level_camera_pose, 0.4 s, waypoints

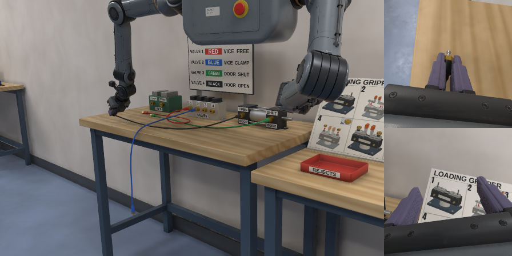R 446 164 1353, 60 -17 78, 70 -36 -62, 94. L -406 334 1899, -48 60 64, 80 0 60, 14. Base. Camera 1230, -1 22 98, 100 4 0
R612541588560483578570464438094 L398584725452560564580500560014 B500500500

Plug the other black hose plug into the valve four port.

L413576717466560572591500542000
